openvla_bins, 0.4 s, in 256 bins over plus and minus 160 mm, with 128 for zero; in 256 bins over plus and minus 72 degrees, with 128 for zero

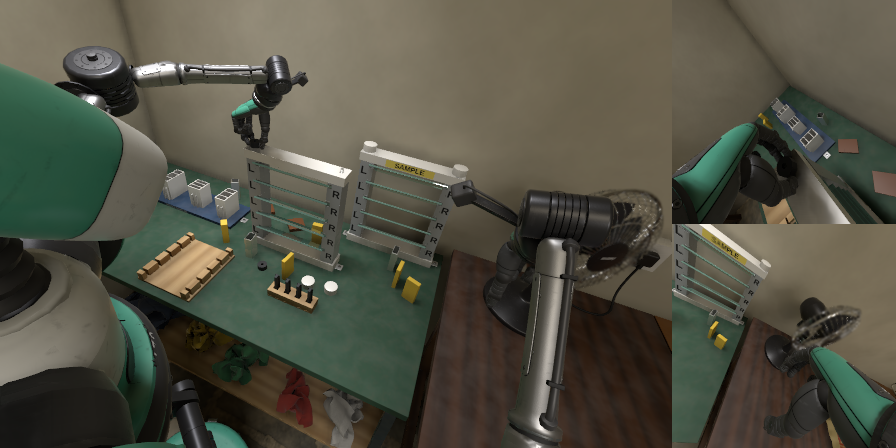R 264 96 507, -8 79 61, 64 -43 64, 66, tips 15 6 125, 23 87 126, 6 87 126, -10 40 66, -21 39 60. L -220 -225 870, -9 78 62, 81 42 -40, 27, tips 15 -26 124, 23 -68 125, 6 -68 125, -10 -41 65, -21 -39 59. Base. Camera 721, 10 -78 -62

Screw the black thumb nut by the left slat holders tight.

128 128 128 128 128 128 174 128 128 128 128 128 128 128 128 128 128 128 128 128 128 128 128 128 128 121 188 176 18 129 112 123 127 135 126 128 136 125 128 128 127 127 128 127 128 128 128
